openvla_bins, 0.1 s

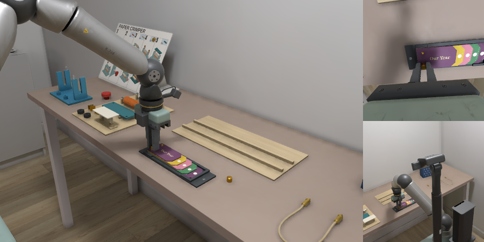R -85 71 989, 0 91 42, 68 31 -67, 14. Base. Camera 1315, 0 -91 -42

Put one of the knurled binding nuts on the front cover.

128 128 128 128 128 128 0 128 128 128
